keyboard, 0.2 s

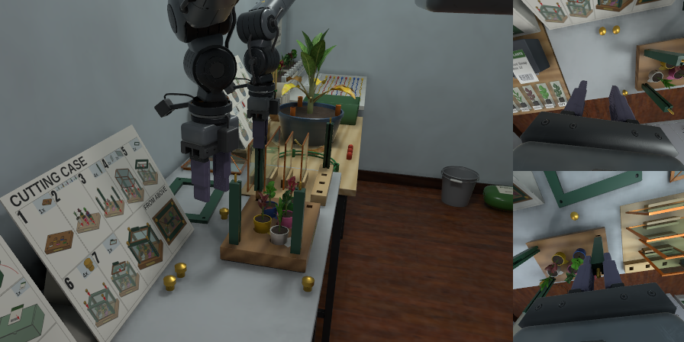R 19 374 1114, 1 100 -1, 24 0 97, 21. L -68 324 708, 0 100 0, 55 0 83, 42. Base. Camera 571, 1 38 93, 100 -3 0

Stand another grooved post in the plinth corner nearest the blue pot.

R> f5 w1 x21
